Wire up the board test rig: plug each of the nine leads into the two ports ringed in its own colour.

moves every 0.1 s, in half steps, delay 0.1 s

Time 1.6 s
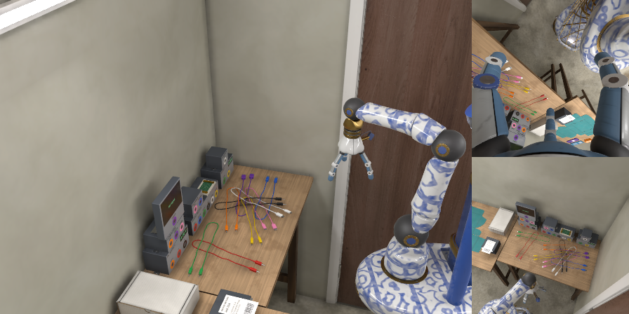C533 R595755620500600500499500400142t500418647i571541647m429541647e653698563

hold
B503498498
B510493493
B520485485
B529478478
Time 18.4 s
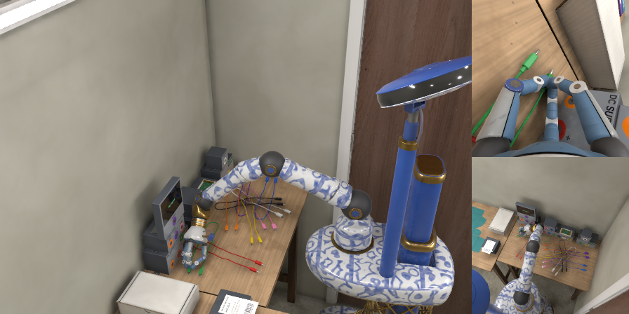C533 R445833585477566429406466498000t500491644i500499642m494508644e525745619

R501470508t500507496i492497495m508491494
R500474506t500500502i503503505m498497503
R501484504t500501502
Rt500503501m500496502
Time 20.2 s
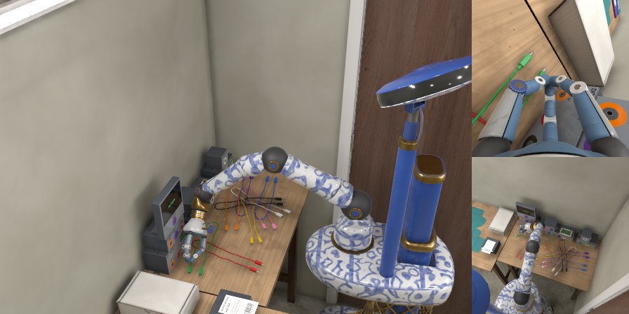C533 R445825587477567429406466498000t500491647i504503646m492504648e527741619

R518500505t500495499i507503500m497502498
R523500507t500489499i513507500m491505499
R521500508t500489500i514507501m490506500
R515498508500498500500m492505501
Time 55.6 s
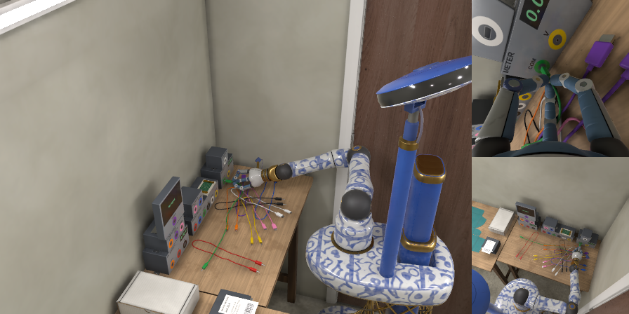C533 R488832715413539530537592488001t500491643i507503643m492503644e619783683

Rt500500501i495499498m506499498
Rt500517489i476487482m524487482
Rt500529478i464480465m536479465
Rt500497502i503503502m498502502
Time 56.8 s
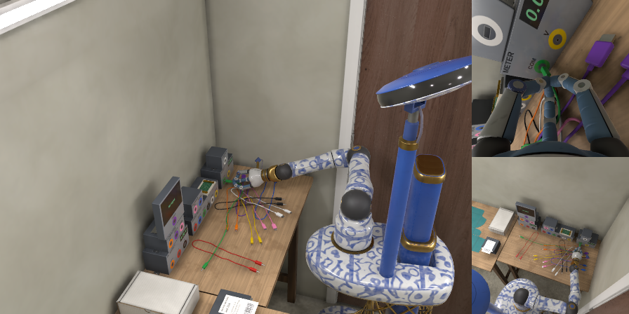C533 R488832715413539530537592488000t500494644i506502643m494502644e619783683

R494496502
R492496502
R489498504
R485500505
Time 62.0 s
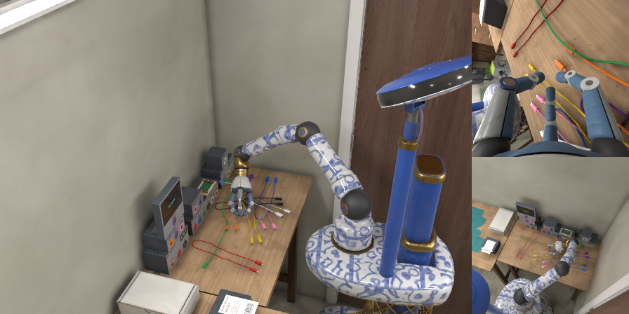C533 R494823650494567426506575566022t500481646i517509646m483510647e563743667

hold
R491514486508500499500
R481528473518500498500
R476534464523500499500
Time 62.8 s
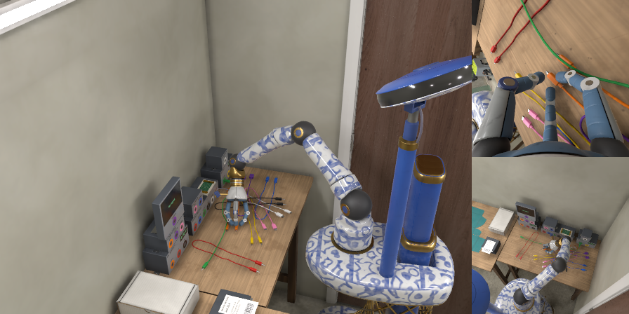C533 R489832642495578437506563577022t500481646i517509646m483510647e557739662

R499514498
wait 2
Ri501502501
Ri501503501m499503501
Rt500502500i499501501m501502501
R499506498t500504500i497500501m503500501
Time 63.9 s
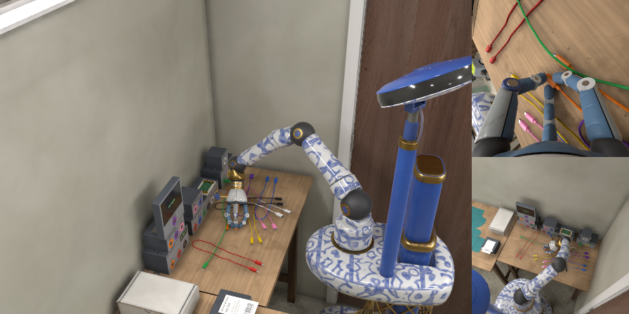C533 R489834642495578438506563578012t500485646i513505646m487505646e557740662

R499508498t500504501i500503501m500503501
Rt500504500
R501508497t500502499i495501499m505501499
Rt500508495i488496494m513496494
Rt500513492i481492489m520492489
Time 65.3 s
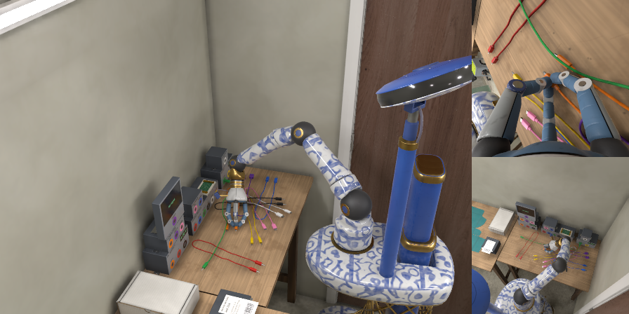C533 R489832643495578437506563578002t500495643i511502646m490502646e557740662

R500470506
R500474506t500505498i477493486
R500482506m523493486
R501490504
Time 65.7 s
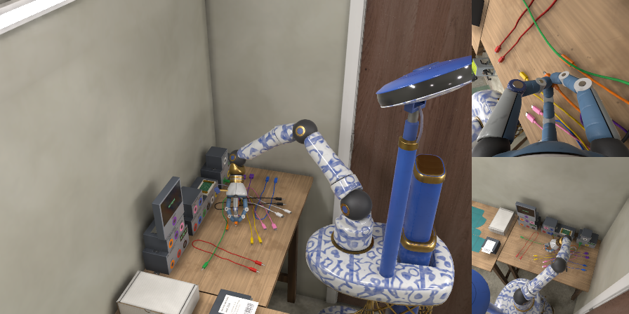C533 R489827644495578438506563578002t500495643i511502646m490502646e559737661

hold
R500498500i476494485m523494485
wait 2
Rt500504498i477495486m523495486
R500498500
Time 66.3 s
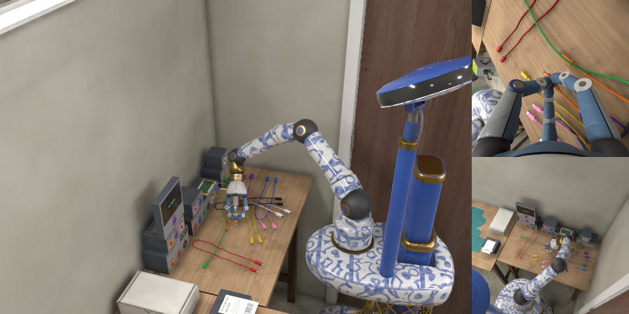C533 R489826644495578437506563578002t500495643i511503646m490502646e559737661

R502488506498504501500
R503474516497510499500t500503499
R506458534496522499500
R509446548494532502500i476496486m524495486
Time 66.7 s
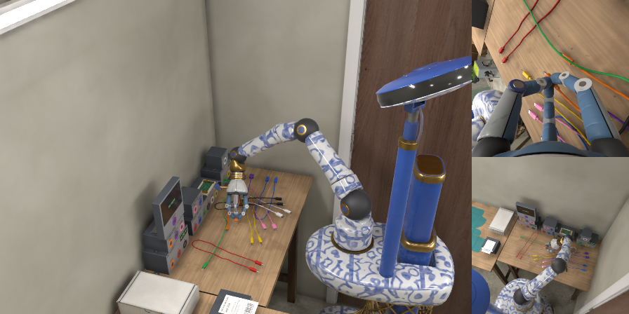C533 R489823646493577437508563577002t500495643i511503646m490503646e560736661

R514440563492540502500i476496485m524495485
R515438575490546503500t500502499
R514442584491548505500m524495485
R516446589491550505500e561480506
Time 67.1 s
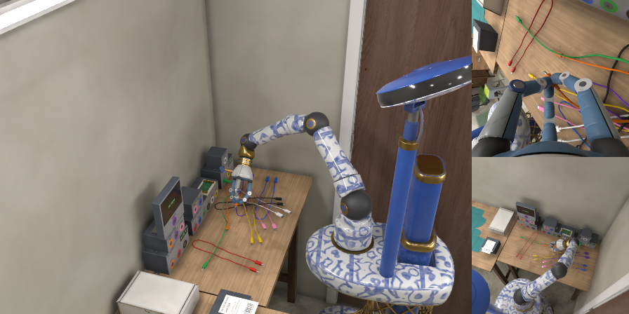C533 R491811658475574438528567569002t500495643i510503646m490503646e571729662

R516450591491550505500m525495485e557484507
R518452591492548507500t500501500e552486505
R517456593492548507500i475495485
R516460591492546507500m525496484
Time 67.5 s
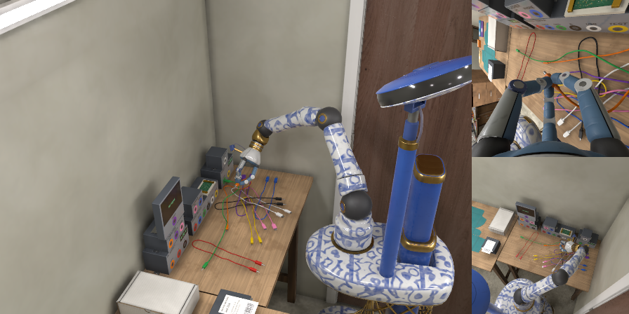C533 R494801677451569447546572551002t500495643i510503646m490503646e583725662

R517458593492546509500i475495484
R518456591494546508500t500500499
R518452589497548509500t500499500
R515450586497548509500
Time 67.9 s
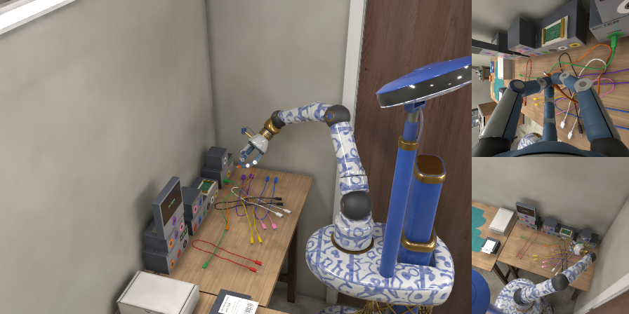C533 R498792696432563463556577530002t500495643i511503646m490503646e590723662

R516446583497548509500
R515440581499548509500i474496484
R515434575499546511500m526496484
R514430571501546510500e519476473
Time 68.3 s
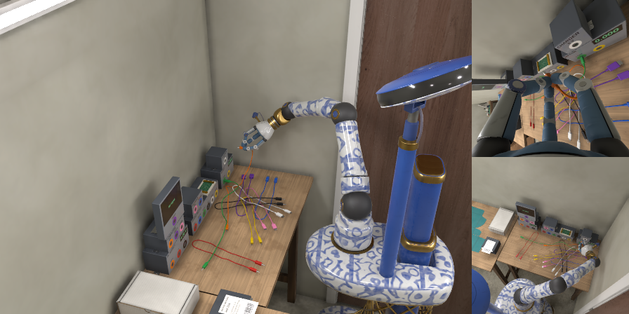C533 R501780715419558488557582509002t500495643i510503646m490503646e595719658

R513426567501544510500
R511420560503542510500
R509414554503540510500
R508410546504536511500
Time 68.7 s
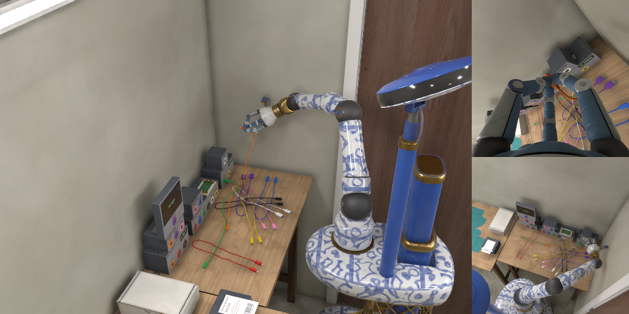C533 R504765729416552514551585492002t500495643i510503646m490503646e597714652

R506404534504528511500
R509400529504520511500
R509406520501512510500t500509495i480491487m520491487
R509420514499504509500
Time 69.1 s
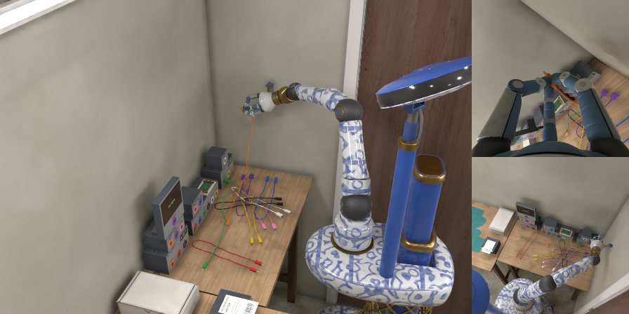C533 R504748735417545533543589485002t500495643i510503646m490503646e595708644

R507436510498498507500t500508495
R507450508
R504468507496492501500
R504480507
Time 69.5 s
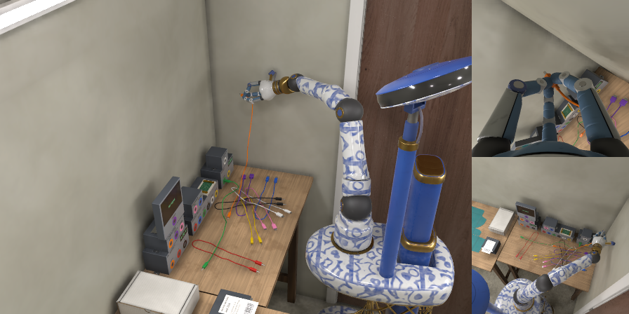C533 R505731737417538541535592485001t500496642i511503646m489502646e595706640

R504490507
hold
R504500507495492497500
hold
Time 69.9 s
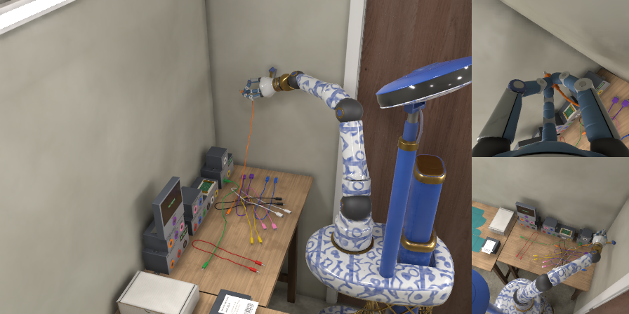C533 R505728737417537541534593485001t500496642i511503646m489502646e594706640

hold
hold
hold
R501494497
R498488486495488497500
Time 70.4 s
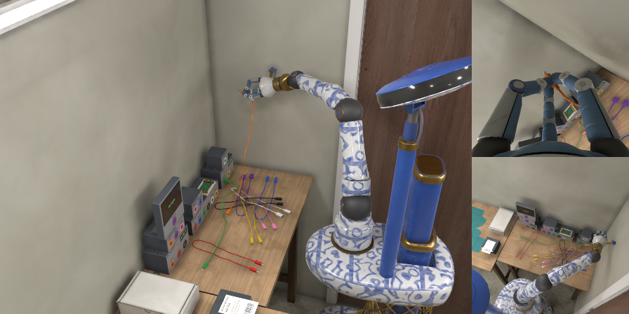C533 R505728737417537542534593484001t500496642i511503646m489502646e594706640

R493480471497484499500
R487474458499484503500
R487456458502486506500
R489442464503488510500
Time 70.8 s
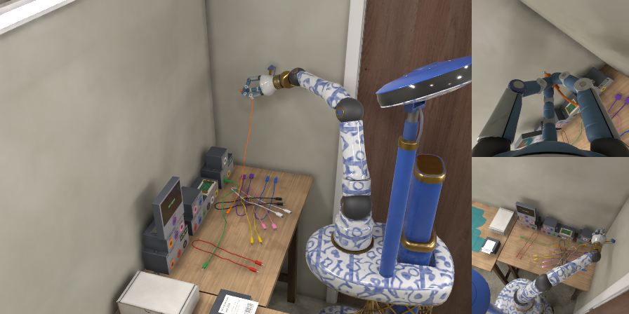C533 R503724732414537536534593486001t500496642i511503646m489502646e595705638

R493430473503492510500
R496426480503496510500
R497426484504498511500
R496426487504498511500
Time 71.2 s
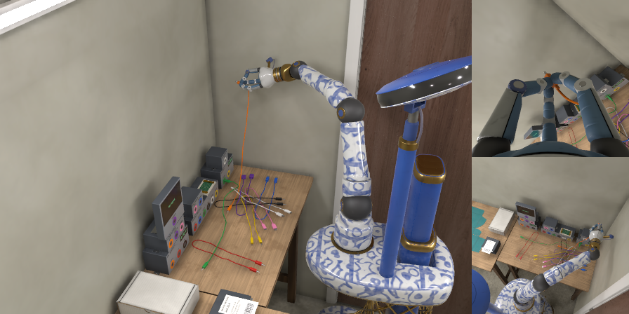C533 R501710726410531532529595490001t500496642i511503646m489502646e594704635

R496424487504500511500e503500501
R496424489504500511500
R498424488504500511500
R498424488504500511500
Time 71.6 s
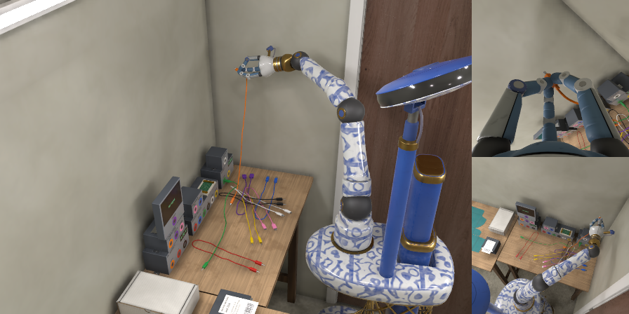C533 R500695723408523532522597493001t500496642i511503646m489502646e595704635

R498424488504500511500
R498426488504500511500
R496434489503500510500
R497444490502500508500
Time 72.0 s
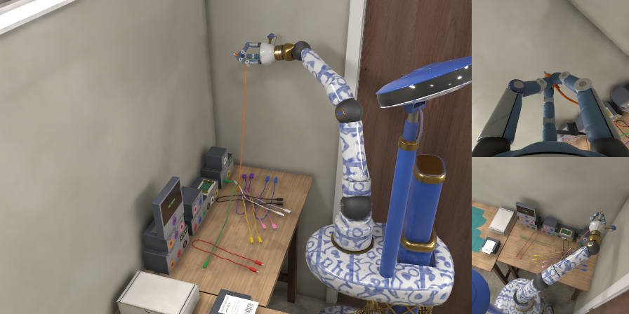C533 R500679721407515532514599495001t500497642i511503646m489502646e593704636

R498456492502500506500
R498466494
R499476496501500504500
R500486500
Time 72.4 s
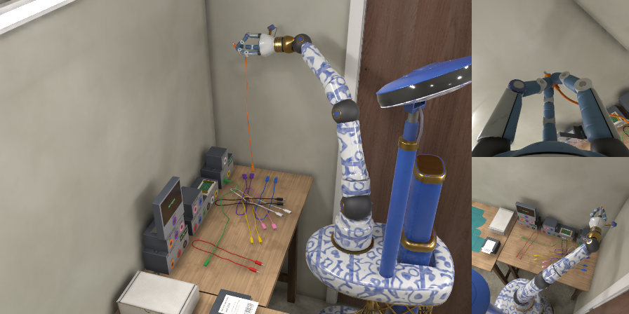C533 R499669719406511533511599496001t500497642i511503646m489502646e590706638

R499490498
hold
hold
hold
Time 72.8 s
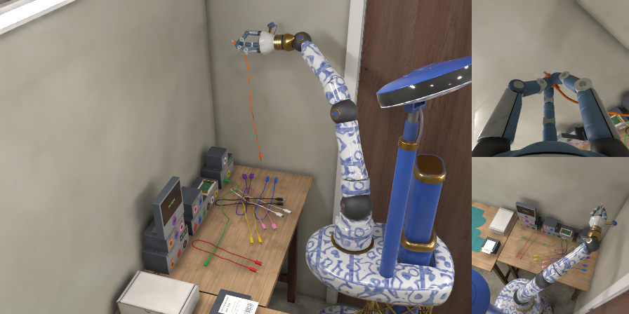C533 R499667719406510533510599497001t500497642i511503646m489502646e590706639

hold
hold
hold
hold
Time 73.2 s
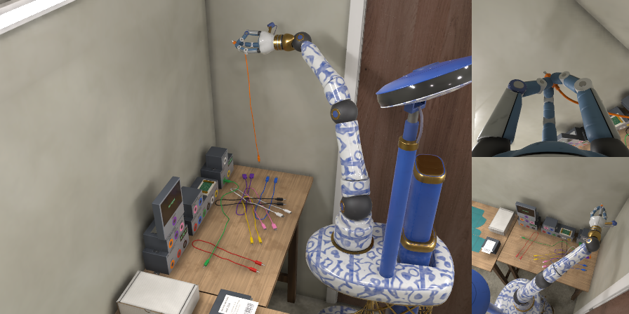C533 R499667719406510533509599497001t500497642i511503646m489502646e590706639

hold
hold
hold
hold
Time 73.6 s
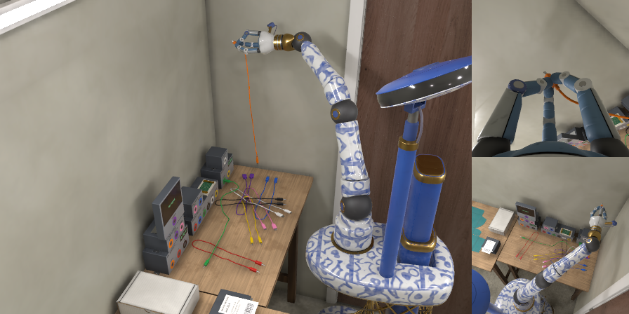C533 R499667719406510533509599497001t500497642i511503646m489502646e590706639

hold
hold
hold
hold
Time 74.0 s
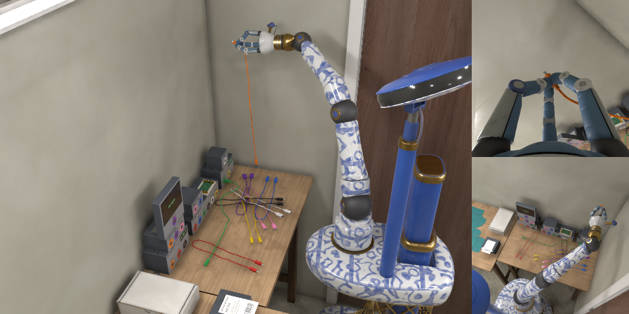C533 R499667719406510533509599497001t500497642i511503646m489502646e590706639

hold
hold
hold
hold
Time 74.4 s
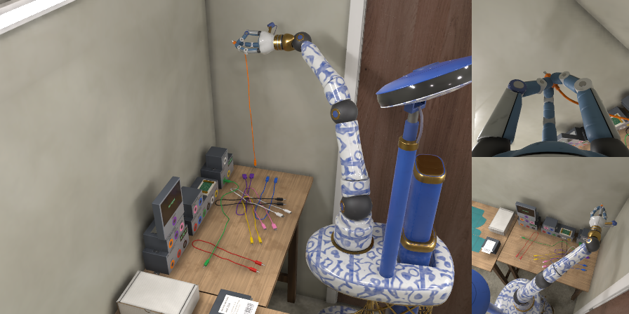C533 R499667719406510533509599497001t500497642i511503646m489502646e590706639

hold
hold
hold
hold
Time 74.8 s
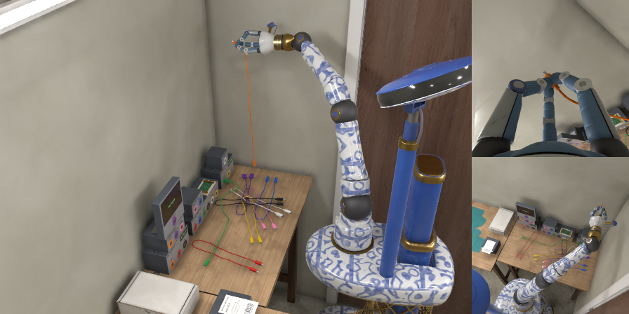C533 R499667719406510533509599497001t500497642i511503646m489502646e590706639

hold
hold
hold
hold
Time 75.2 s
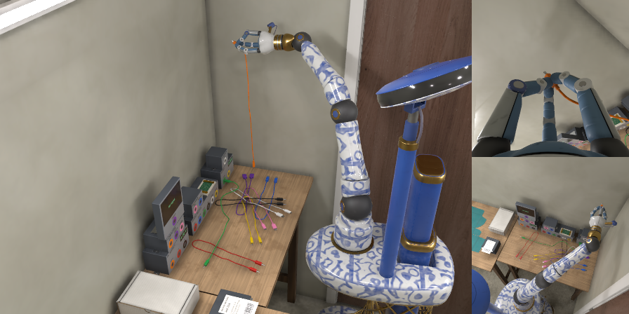C533 R499667719406510533509599497001t500497642i511503646m489502646e590706639

hold
hold
hold
hold
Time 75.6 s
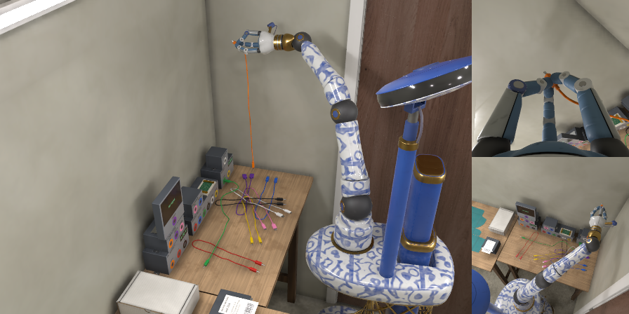C533 R499667719406510533509599497001t500497642i511503646m489502646e590706639

hold
hold
hold
hold
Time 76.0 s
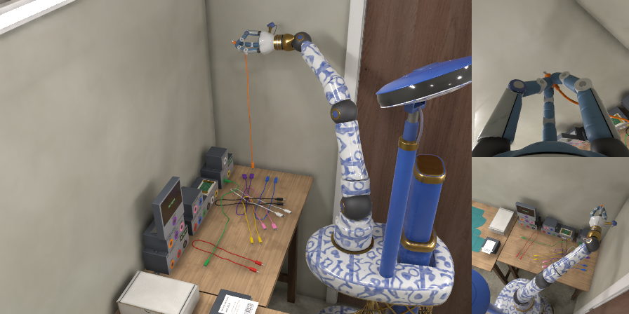C533 R499667719406510533509599497001t500497642i511503646m489502646e590706639

hold
hold
hold
hold
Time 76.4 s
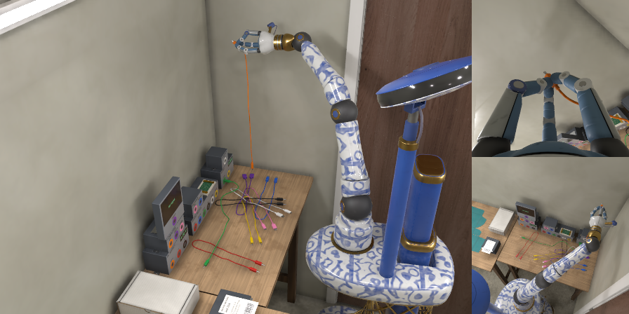C533 R499667719406510533509599497001t500497642i511503646m489502646e590706639

hold
hold
hold
hold
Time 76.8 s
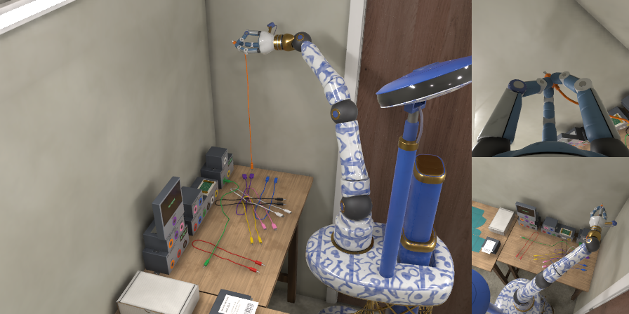C533 R499667719406510533509599497001t500497642i511503646m489502646e590706639

hold
hold
hold
hold
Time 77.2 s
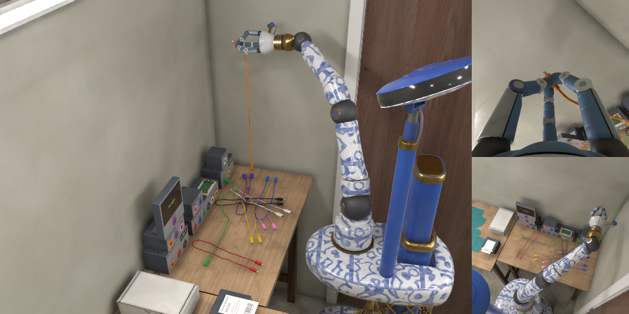C533 R499667719406510533509599497001t500497642i511503646m489502646e590706639

hold
R500500487499498498500
R502500472499496496500
R503498451498492494500
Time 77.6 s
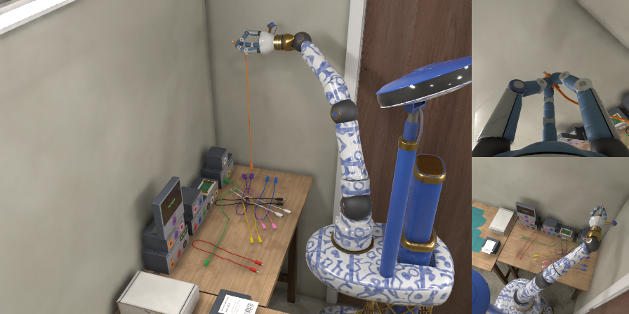C533 R499667718406511532510599496001t500497642i511503646m489502646e590706638

R505498436497488490500
R506498420496482487500
R505498410495478485500
R508498405498474486500
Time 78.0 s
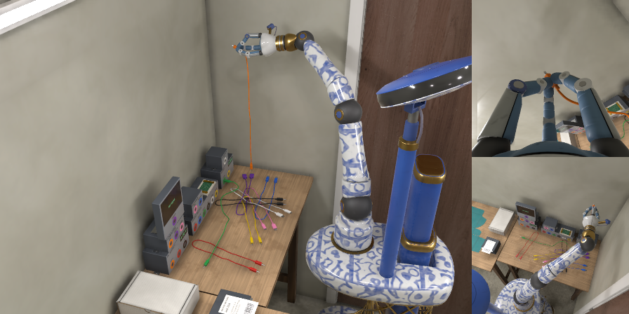C533 R500667705404517524516599495001t500497642i511503646m489502646e592703631

R510500405498472486500
R510500407498472486500
R508500407500472485500
R508500407500472487500
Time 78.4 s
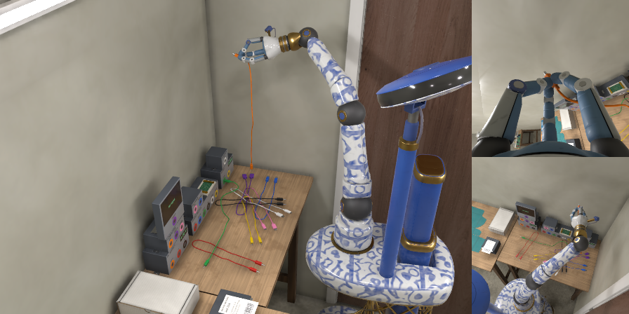C533 R501667685404526507526596497001t500497642i511503646m489502646e593700625

R510500405500472487500
R510500407500470487500
R510500407502470487500
R510500407503470489500
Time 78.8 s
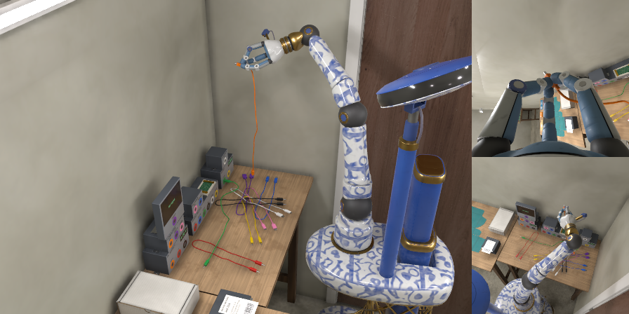C533 R503667665407535488535594503001t500497642i511503646m489502646e593699621

R510500405503472489500
R510500405503472489500
R508502407505470490500
R508502407505472490500
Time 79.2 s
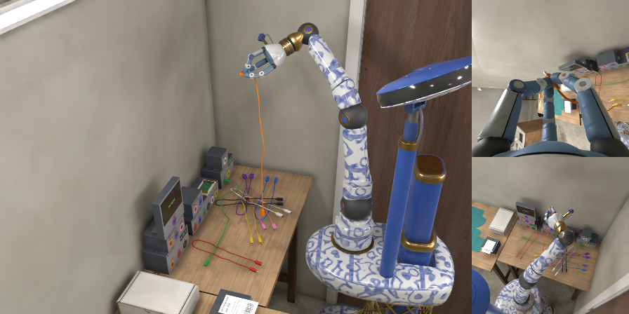C533 R505668645414543471541590513001t500497642i511503646m489502646e592698617

R508500407505472490500
R508500405505472490500
R506502406504472492500
R504502406504474492500
